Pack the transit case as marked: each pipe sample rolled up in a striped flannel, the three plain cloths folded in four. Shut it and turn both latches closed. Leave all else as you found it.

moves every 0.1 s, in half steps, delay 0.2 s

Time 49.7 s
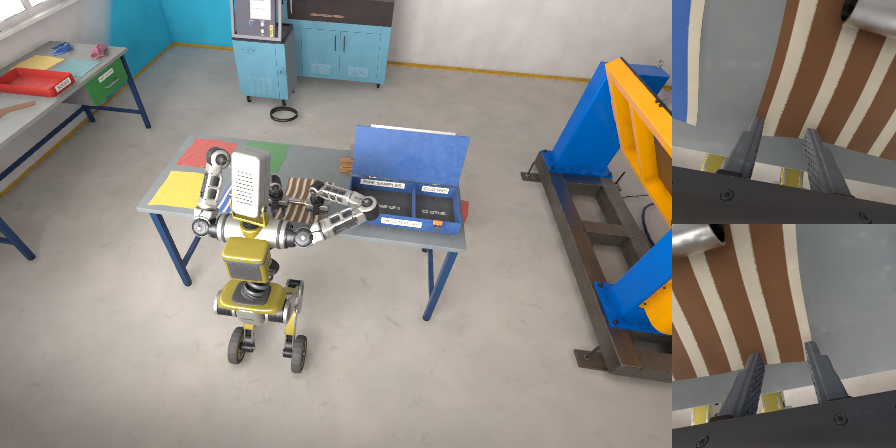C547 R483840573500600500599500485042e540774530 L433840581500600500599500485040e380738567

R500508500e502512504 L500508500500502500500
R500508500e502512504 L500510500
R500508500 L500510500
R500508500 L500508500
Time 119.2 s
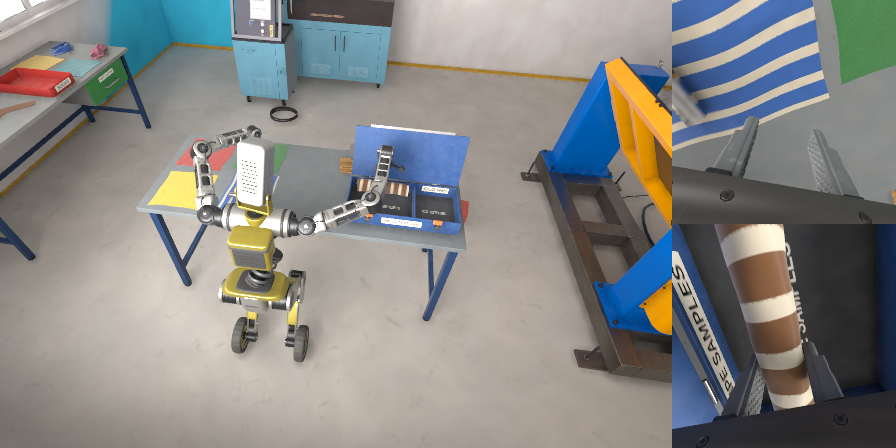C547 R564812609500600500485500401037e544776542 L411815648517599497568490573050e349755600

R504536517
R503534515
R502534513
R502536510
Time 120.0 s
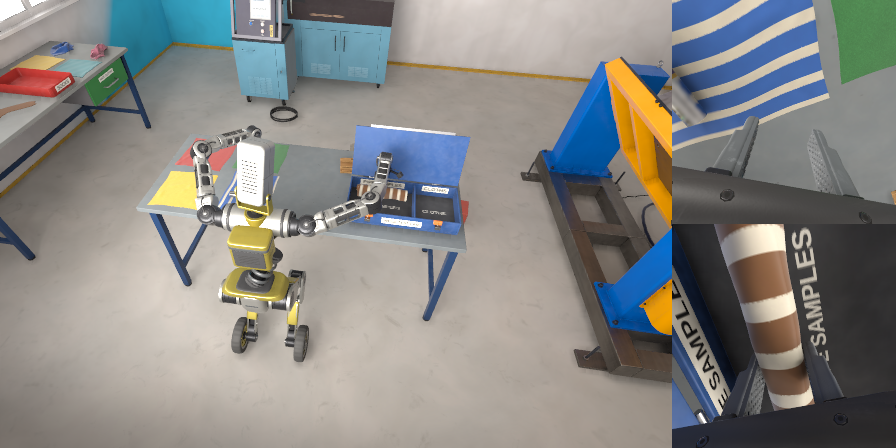C547 R565827614500600500485500401037e544780545 L411815648517599497568490573050e349755600

R498536499
R498530493
R497522479
R495516469499500502500
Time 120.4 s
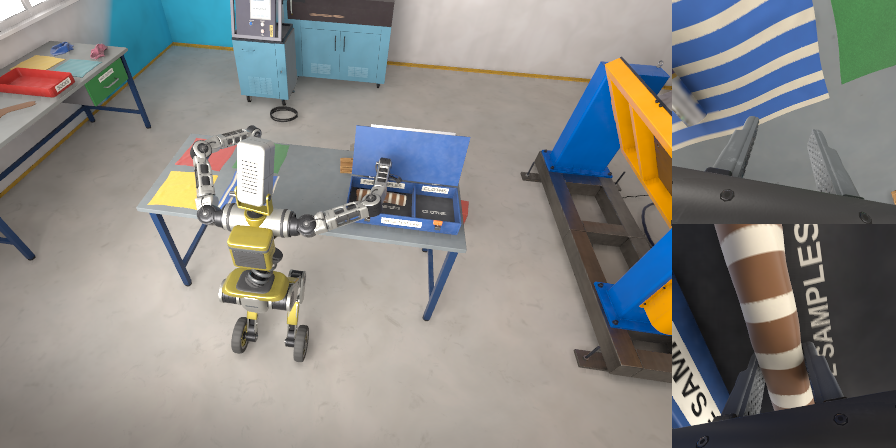C547 R565836613500600500485500401037e545783544 L411815648517599497568490573050e349755600

R495506478
hold
R500498500
hold
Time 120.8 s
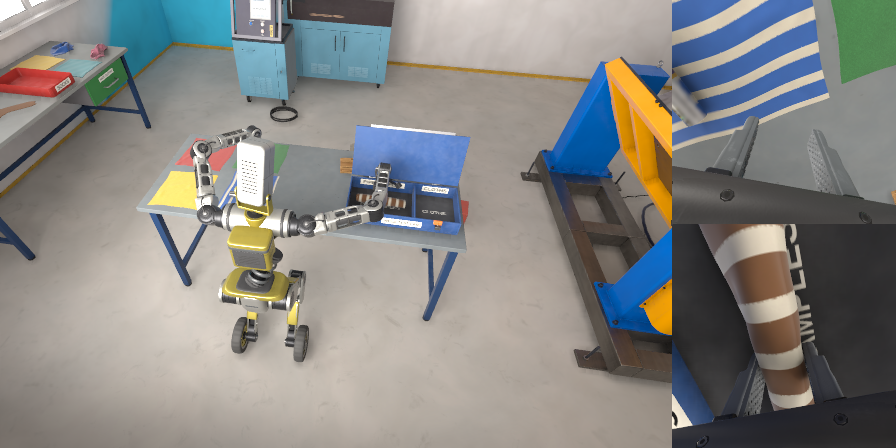C547 R565838609500600500485500401037e547785539 L411815648517599497568490573050e349755600

hold
R498500499
R500502497
R501504496
R501506496
R498506496
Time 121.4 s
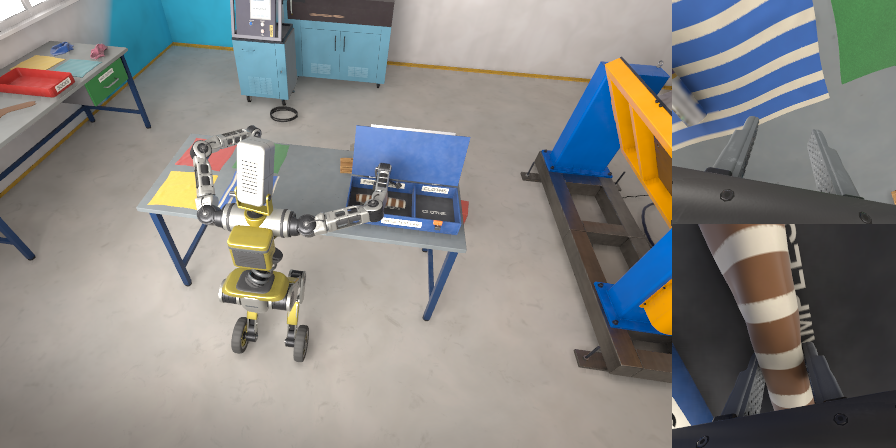C547 R565838609500600500485500401037e547785539 L411815648517599497568490573050e349755600

R500508494
R500498500
hold
hold
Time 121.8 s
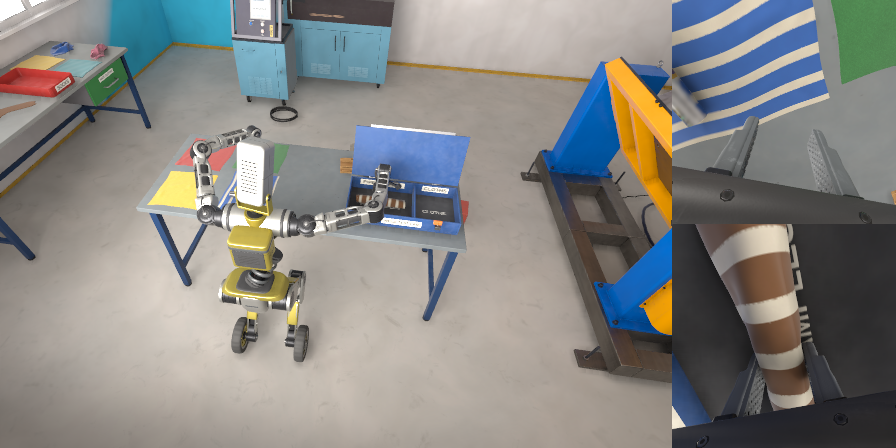C547 R565839608500600500485500401037e547786538 L411815648517599497568490573050e349755600

R500500500
hold
hold
R500500500501500498510
R500500500501500498509
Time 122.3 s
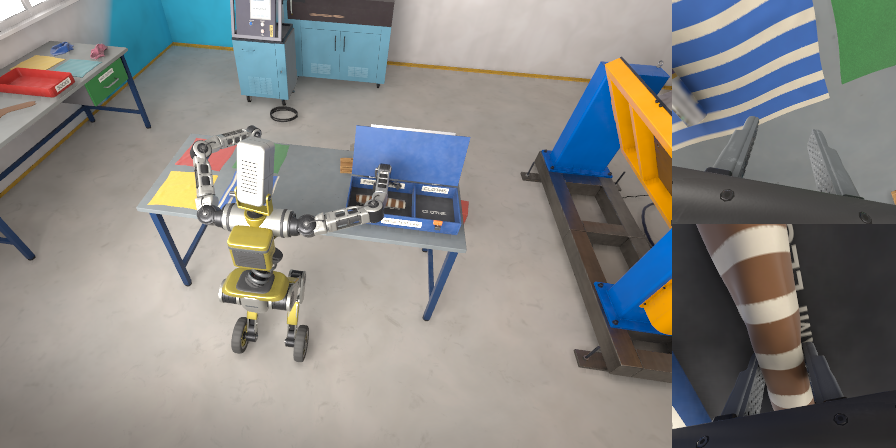C547 R565839608500600500485500401037e547785539 L411815648517599497568490573050e349755600

hold
hold
R500500500500500500512
hold
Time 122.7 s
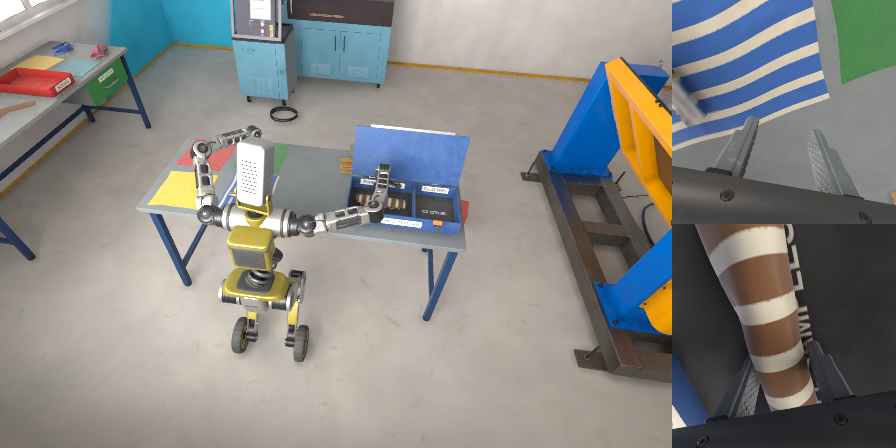C547 R565839608500600500485500401046e547786538 L411815648517599497568490573050e349755600

hold
hold
hold
hold
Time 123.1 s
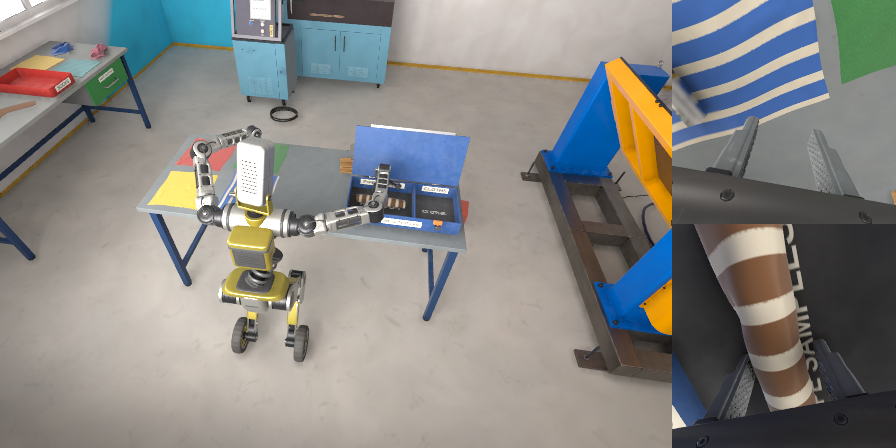C547 R565839608500600500485500401058e547786538 L411815648517599497568490573050e349755600

R500474500
R502450501499500502503
R499440502
R499442502
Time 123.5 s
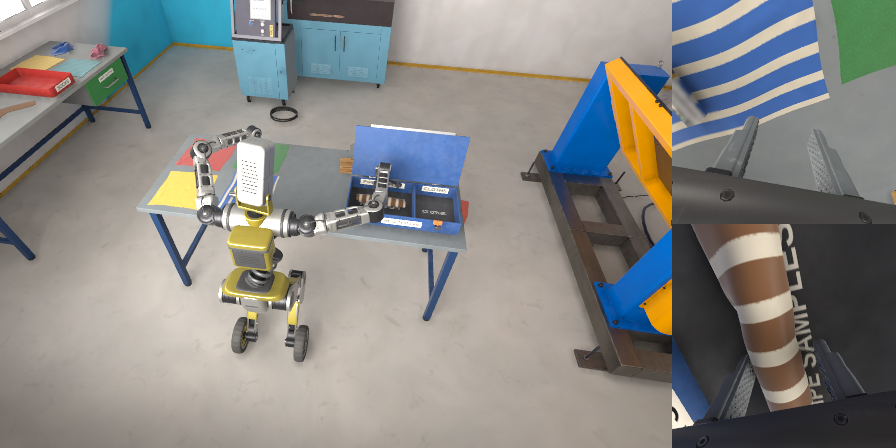C547 R565833608500600500485500401061e546784539 L411815648517599497568490573050e349755600

R496444499498498499500
R490448497498496499500
R480450493500496500500
R471450491500496500500
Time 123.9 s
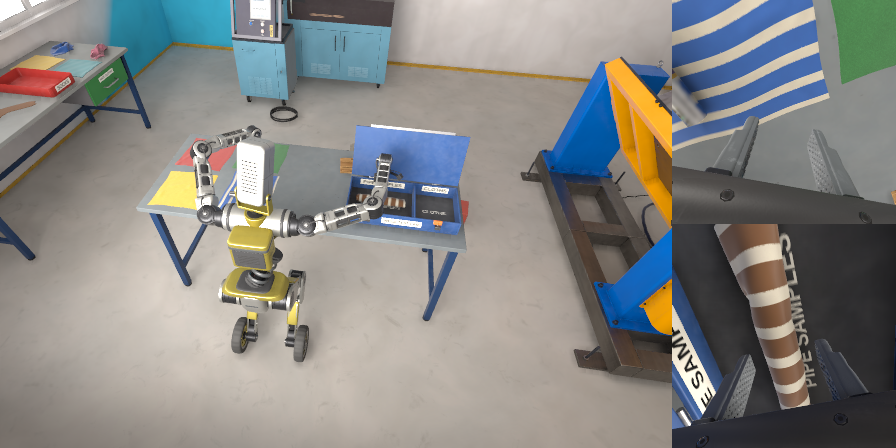C547 R563821608500600499486499401061e546781540 L411815648517599497568490573050e349755600

R464452490500496500500
R461458491500496500500
R474474494
hold
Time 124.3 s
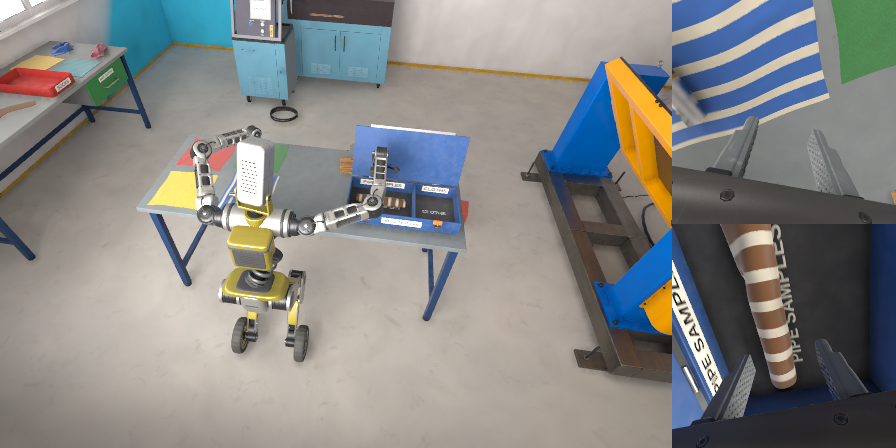C547 R556810606500600500489500401061e545778539 L411815648517599497568490573050e349755600

hold
R500502500
R494500498500498500497 L498500499500502500500
R463500495500490500500e502500488 L498502490502514501500
R430500490500482500500e502498486 L496502481503526503500
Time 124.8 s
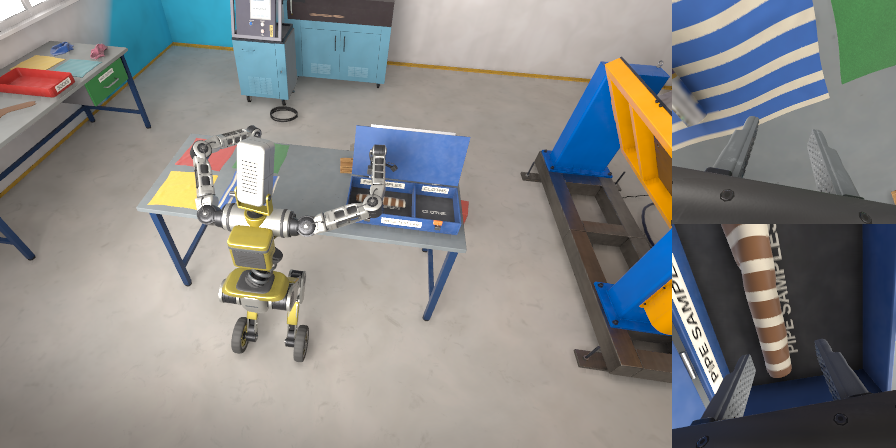C547 R555809606500600500490500401060e545778538 L411815648517599497568490573050e349755600

R414500487500480500500 L492502475503530503500
R412500486499480502497 L492502475503532503497
R412500486499478502500 L494502476503532503500
R412500489500478503500 L494504476503532503500
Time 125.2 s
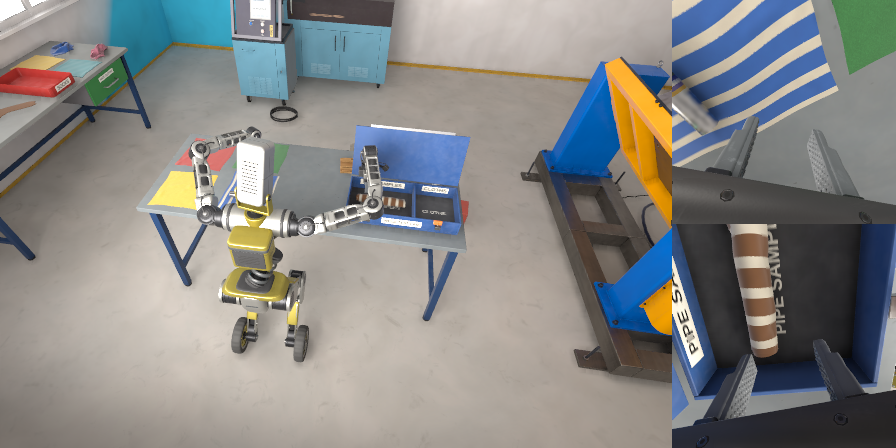C547 R539809603501600500503500400055e546778536 L410816644514599496581490558049e347755599

R412500489500480503500 L494504476503532503500
R412500486499480502497 L494502476503530503500
R414500485500478500500e491478514 L494502476503530503500
R414498487502478501500 L494504476503532503497
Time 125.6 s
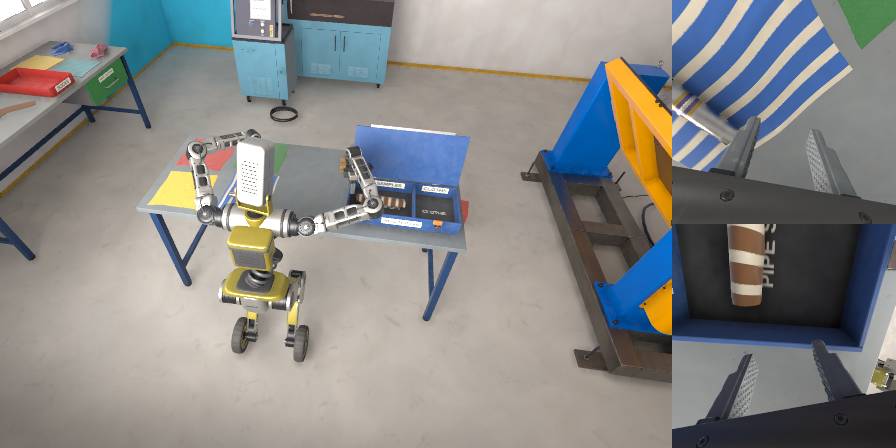C547 R520809601500600500519500402052e545777538 L408816639512599496593491536047e344755598

R414498487500480503500 L494504476503532503500
R414500487499480502496 L494504476503532503500
R414502487499478502500 L494502476503532503500
R414504485499476502500 L492502478503530503500
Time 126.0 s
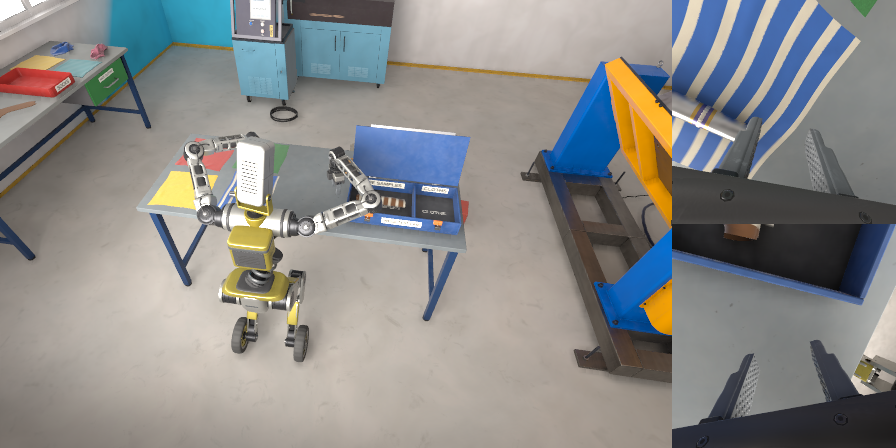C547 R501809598500600500534500406048e542771543 L407817633509600496599492513044e341755598

R415506486500476500500e474466533 L494504476500530503500
R414508487502478501497e469464537 L494504476502532504500
R415512486500478503500e466468540 L494504476503532503500
R415514486499478502500 L494502476503530503497
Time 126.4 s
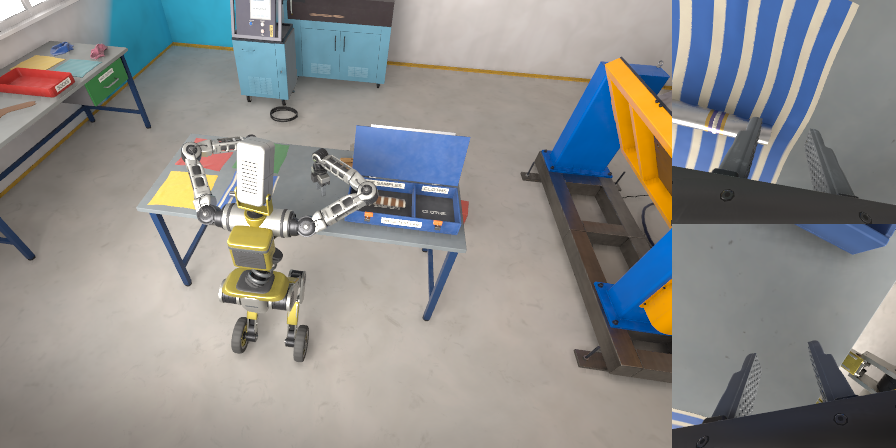C547 R482810594501600500551499414045e536764551 L406818628505600496599494488044e339755597

R415514486500476500500 L494502476503530503500
R415518486500476503497 L492502478503532503500
R415520486500478503500 L492504478503532503500e491496492
R415520486500478500500 L494504476502530501500
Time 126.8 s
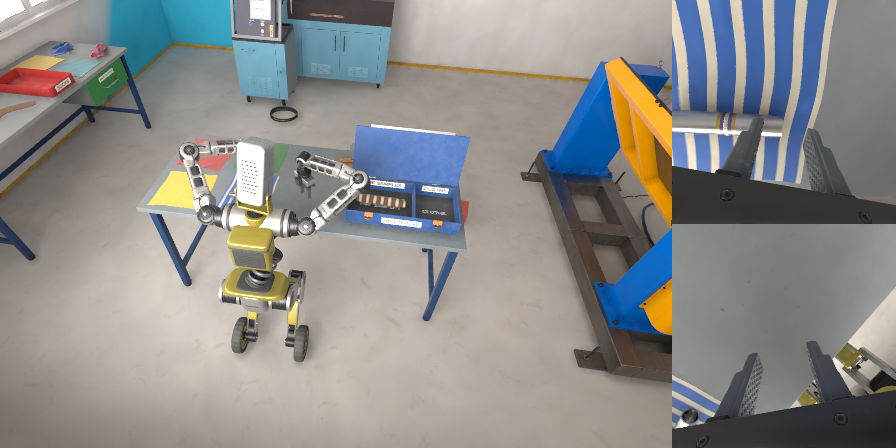C547 R463814591501600500565499424042e526758562 L404818623502600498593497465041e337756596

R415520486500478500500 L494502476502530501500
R421520485500478503500 L494502479503530503500
R452512491500486503500e461490522 L498502487503518503500
R486502498 L501500496500506500500
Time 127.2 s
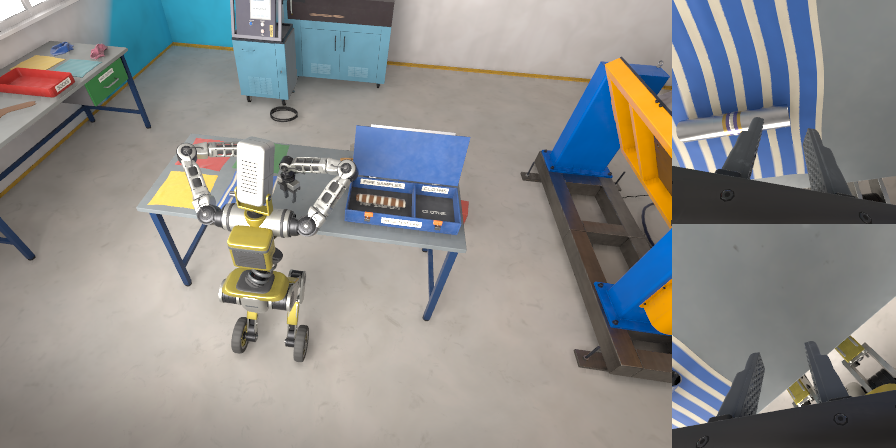C547 R444818588501600499577499436042e512754573 L403819618501600499582499443041e334755595

L501500498
hold
R500500500
hold
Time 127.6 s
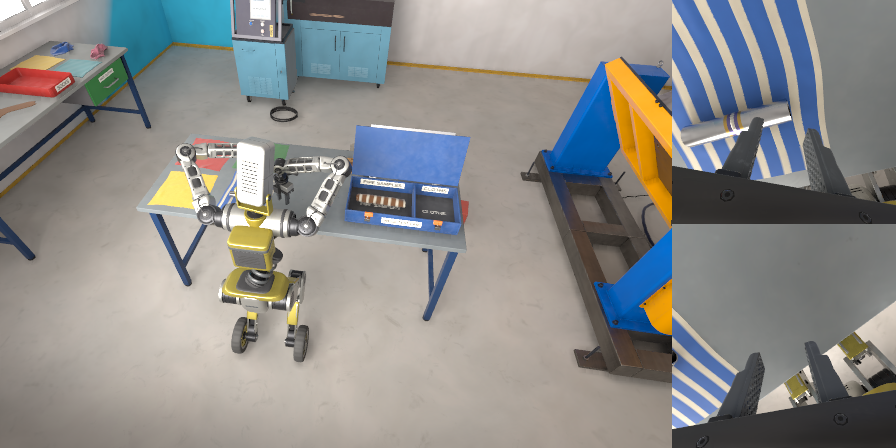C547 R440819587500600500580500440042e510753573 L403819617500600500579500439041e334756595

B500500503
B500500514
B500500528
L497500500 B500500542
B500500554
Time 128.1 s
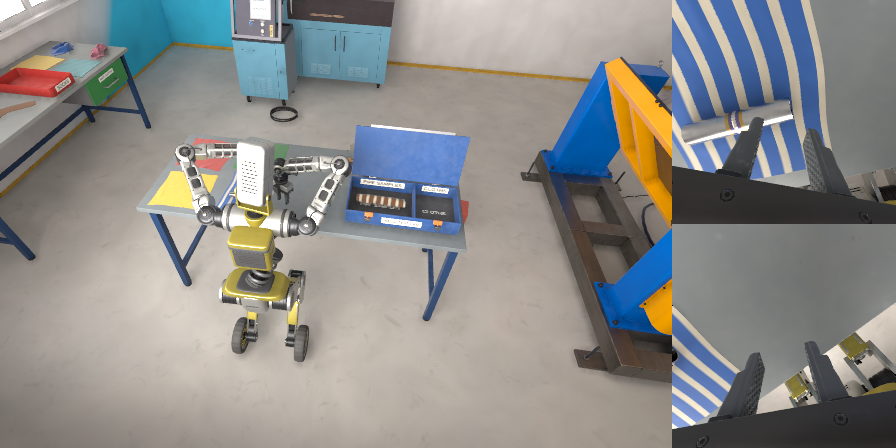C547 R438819588500600500581500442042e508753577 L400819616500600500581500441041e331756591

R497500500 B500500563
B500500568
B500500570
B500500570
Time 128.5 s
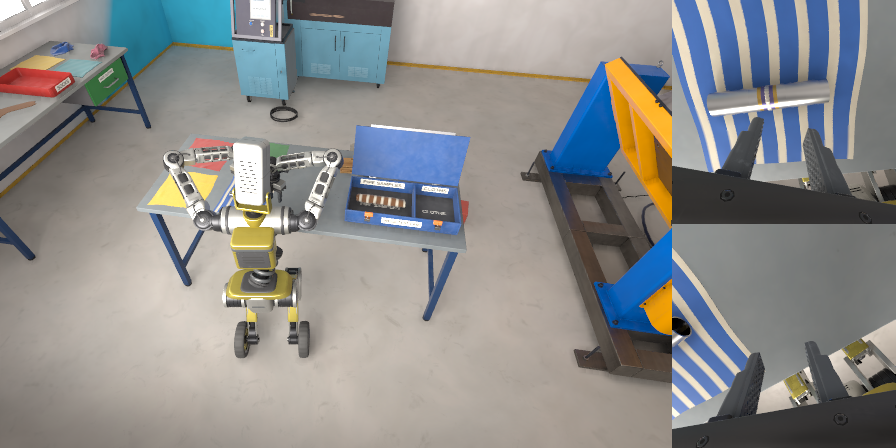C547 R426819590500600500590500457042e495753593 L383819612500600500590500456041e319756574

B500500567
B500500560
B500500549
B500500537
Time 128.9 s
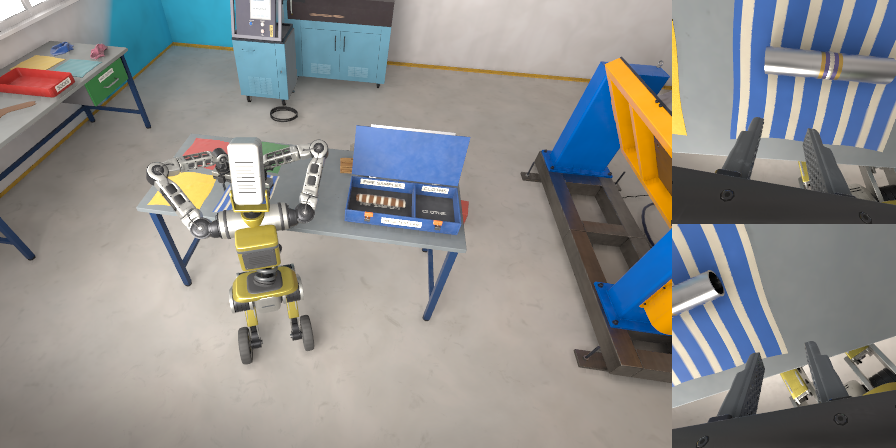C547 R411819590500600500597500477042e479753607 L365819603500600500597500476041e310756552

R502500501 B500500524
hold
L502500501
hold
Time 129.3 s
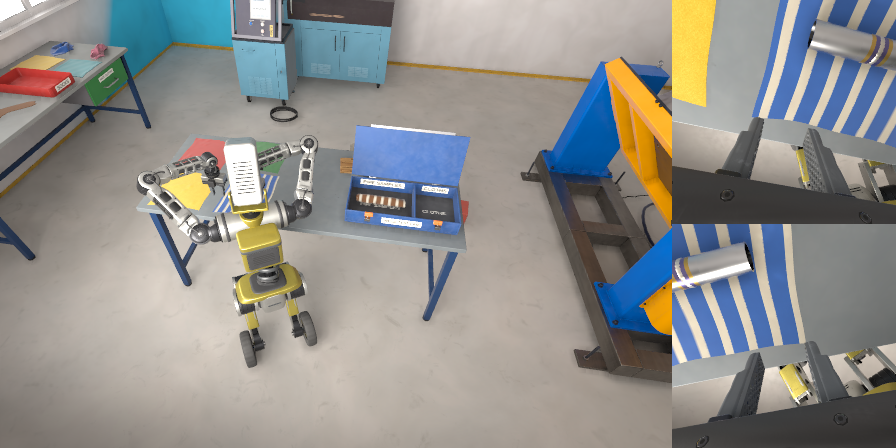C547 R404819589500600500599500487042e472753612 L357819597500600500599500486041e308756544

hold
hold
R500514494 L497514495
R499530489 L493528489
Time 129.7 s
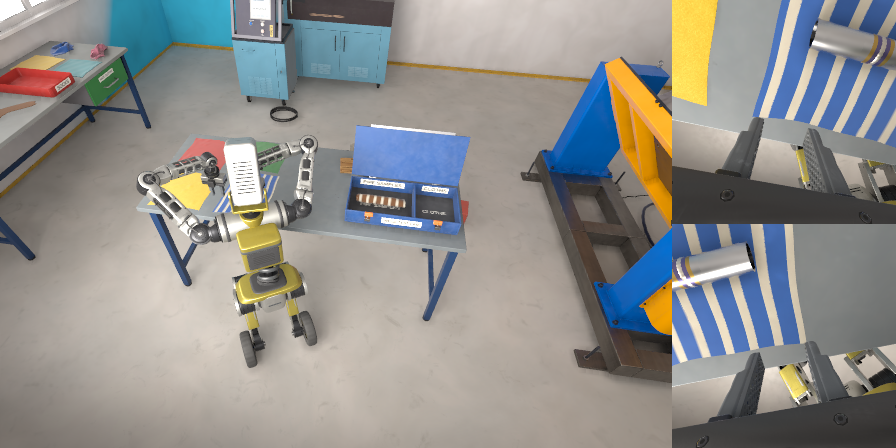C547 R405819590500600500599500486042e472753612 L357819597500600500599500485041e308756544

R498536487 L491534489
R498534490 L492534491
R499534492 L495534490
R499534492 L496534492
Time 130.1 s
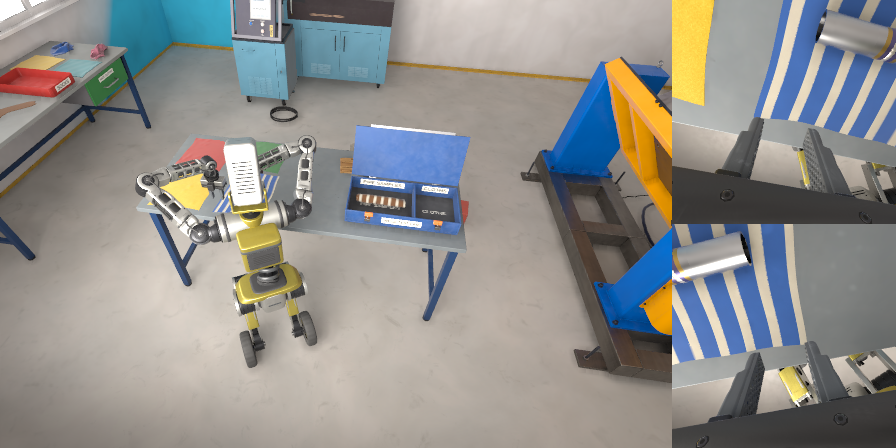C547 R404825587500600500599500486042e469754613 L356825595500600500599500485041e306758544

R498534493 L495534493
R500534494500502500500 L497534495
R500534494 L497534497
R500534497 L498534499
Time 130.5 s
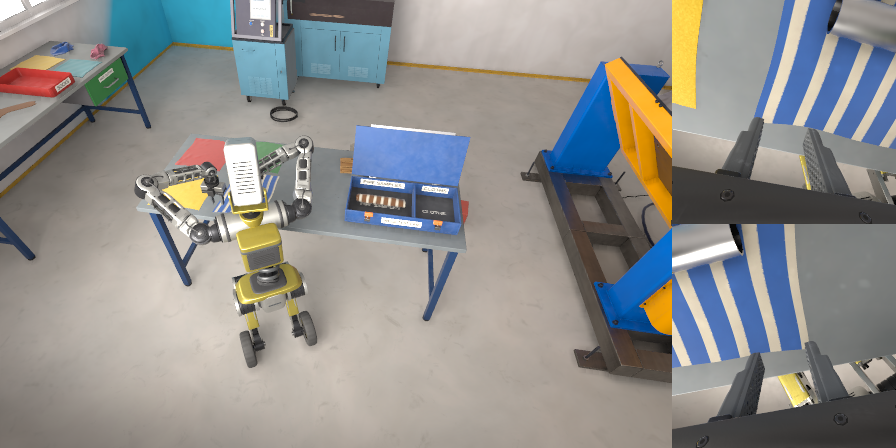C547 R404833586500600499599500486042e466756615 L355833593500600500599500485041e304761544

R500536500 L498534499
R500532500 L498532499e502506510
R501518498 L500520497
R500506500 L500506500
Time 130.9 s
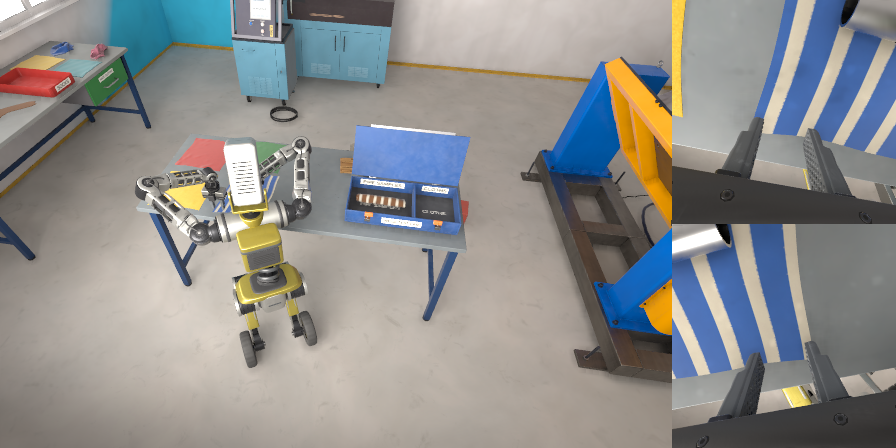C547 R404841585500600499599500485042e463759617 L354840593500600500599500486041e304764546

hold
hold
hold
R500500500 L500502500
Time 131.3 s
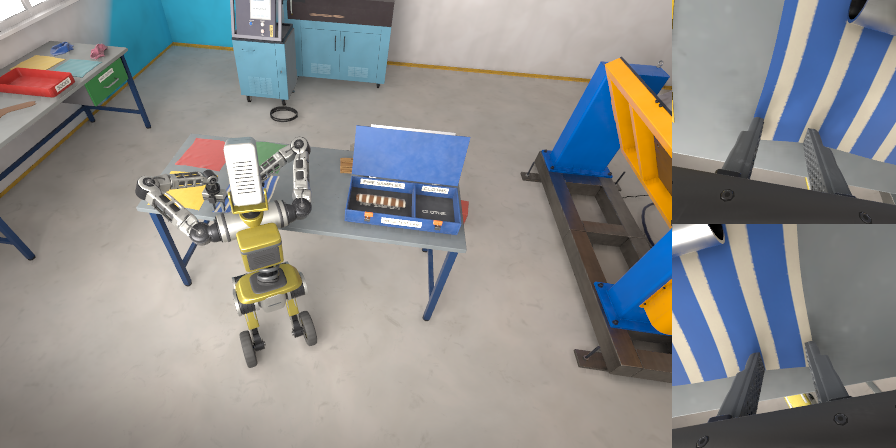C547 R404842585500600499599500485042e462759617 L354842593500600500599500485041e304764546

R500502500
R500504500
L501502498
R500504500500500500497
L500504500
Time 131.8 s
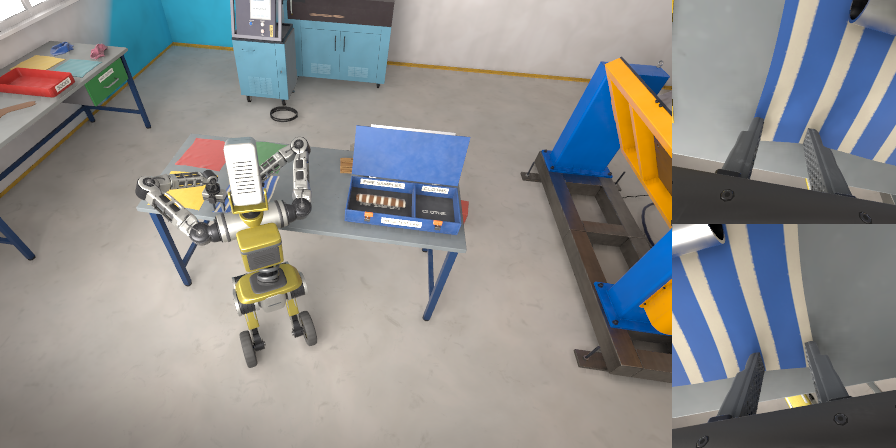C547 R404843585500600500599500485042e462759617 L354842593500600500599500486041e304764547

R501504498 L500504500500500500497
R501504498501500498491 L500504500500500500490
R498504499501500498490 L503504500500500500490
R497504500500500500495 L504504501500500500493
